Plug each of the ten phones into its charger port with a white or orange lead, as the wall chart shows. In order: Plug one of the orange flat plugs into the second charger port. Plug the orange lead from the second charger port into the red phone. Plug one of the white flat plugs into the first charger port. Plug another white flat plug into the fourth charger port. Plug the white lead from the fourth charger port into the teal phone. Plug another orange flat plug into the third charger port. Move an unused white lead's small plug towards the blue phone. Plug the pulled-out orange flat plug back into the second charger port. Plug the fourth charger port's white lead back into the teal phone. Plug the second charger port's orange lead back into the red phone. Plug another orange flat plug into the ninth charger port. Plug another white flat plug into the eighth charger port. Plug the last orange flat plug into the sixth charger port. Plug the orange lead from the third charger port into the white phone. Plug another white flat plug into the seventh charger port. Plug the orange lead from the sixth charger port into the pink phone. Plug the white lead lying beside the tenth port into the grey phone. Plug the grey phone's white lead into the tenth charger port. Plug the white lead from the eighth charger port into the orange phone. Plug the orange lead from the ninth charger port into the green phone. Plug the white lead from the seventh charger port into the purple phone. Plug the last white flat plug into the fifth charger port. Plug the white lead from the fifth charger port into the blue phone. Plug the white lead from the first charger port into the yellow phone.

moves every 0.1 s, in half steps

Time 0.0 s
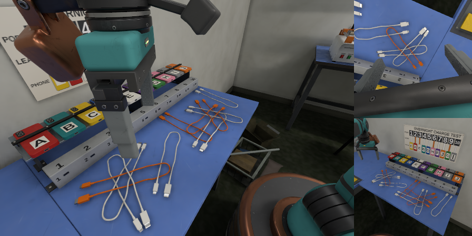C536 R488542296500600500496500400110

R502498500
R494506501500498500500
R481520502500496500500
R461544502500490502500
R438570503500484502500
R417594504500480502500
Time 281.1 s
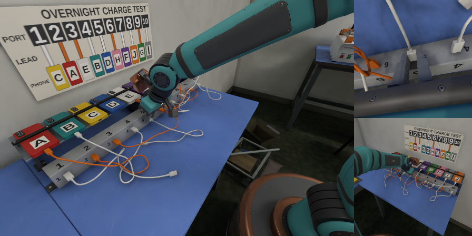C536 R473595373463589527442500419016

R498498498
R505494495
R512480490
R520462486
R527438479
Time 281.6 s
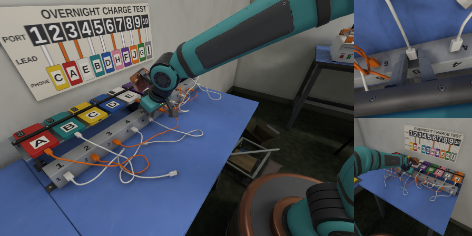C536 R474594372462588528442500419021

R532420474500496500500
R535418461497486495500
R539432445494470490500
R547478418490446481500
R554524395488426473500
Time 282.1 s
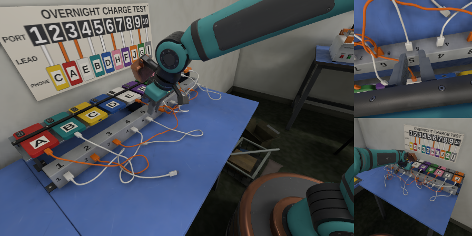C536 R480581364462590521452500412021

R558556388488418471500
R554566395490424471500
R540558423495442478500
R527548451497464487500
R514532474497480493500
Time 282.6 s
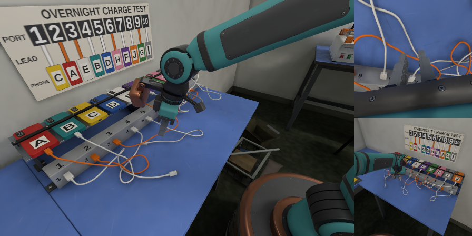C536 R489592347473596502494501400021

hold
hold
hold
hold
R502500500500494502500
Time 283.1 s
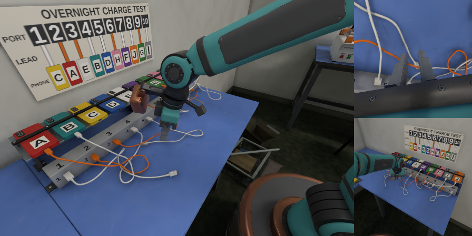C536 R490594346474597500498500400021

R502500502501486506500
R501500506500476510500
R502498509499470514500
R503498507499470512500
R501498504500474510500
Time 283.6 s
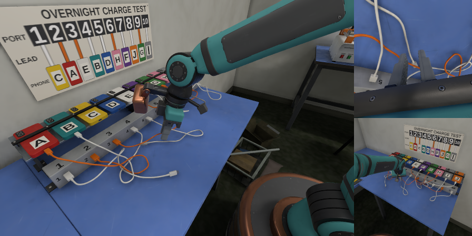C536 R490594347468595495513500401021

R502498502
R502498502499492504500
hold
hold
hold
hold
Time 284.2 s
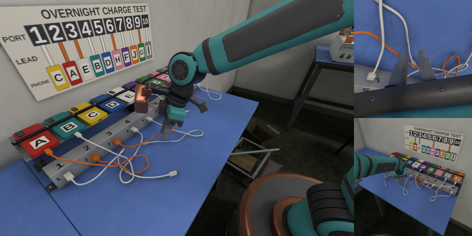C536 R490594347467594493519500402021

R497512497
R489524495
R474532496
R460528497500498500500
R447518498
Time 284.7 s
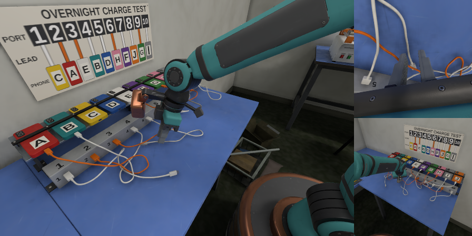C536 R486599347467594493519500402021

R439510499
R437506498500500500500
R439506499
R453512498
R467516499
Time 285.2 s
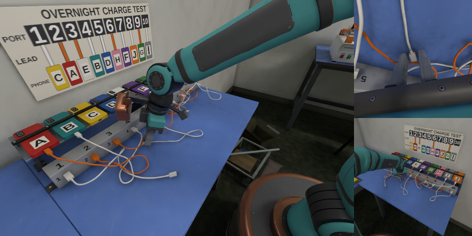C536 R474601347467594493519500402021

R484516498
hold
hold
R500498498500500500479
hold
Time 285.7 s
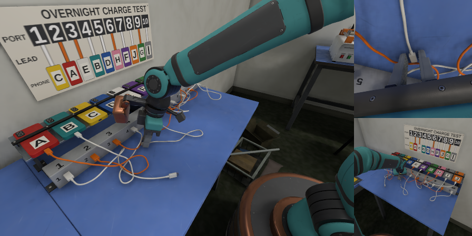C536 R473603347467594493519500402012

hold
hold
hold
hold
R521496498500508498500
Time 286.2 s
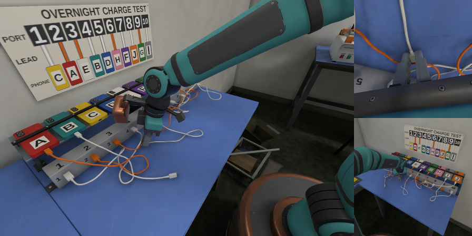C536 R473603347467594493519499402011

R546492498501520494500
R577484495502536490500
R598470493503548488500
R586442492502554492500
R560414497502558498500
